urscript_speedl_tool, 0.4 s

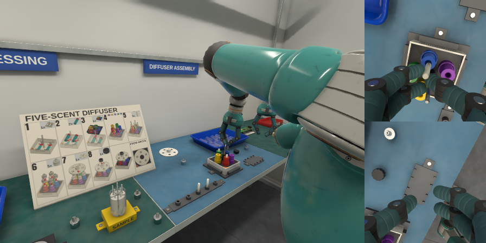R 415 287 843, -1 100 0, 90 1 -44, 19, tips 0 -19 146, 12 18 147, -12 18 147. L 225 315 765, -7 99 9, 74 11 -66, 0, tips 0 8 145, 12 -9 147, -12 -5 145. Base. Camera 436, 1 28 96, 100 -5 0

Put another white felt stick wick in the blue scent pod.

speedl(in_tool([0.000, 0.000, 0.000, 0.00, 0.00, 0.00]), a=5) # right
rq_move(216) # right
set_thumb([0.000, 0.000, 0.000]) # right
set_index([0.000, 0.000, 0.000]) # right
set_middle([0.000, 0.000, 0.000]) # right
speedl(in_tool([-0.002, 0.002, 0.031, 0.00, 0.00, 0.00]), a=5) # left
rq_move(254) # left
set_thumb([0.000, 0.000, 0.000]) # left
set_index([0.000, 0.000, 0.000]) # left
set_middle([0.000, 0.000, 0.000]) # left
set_base([0.000, 0.000, 0.000])
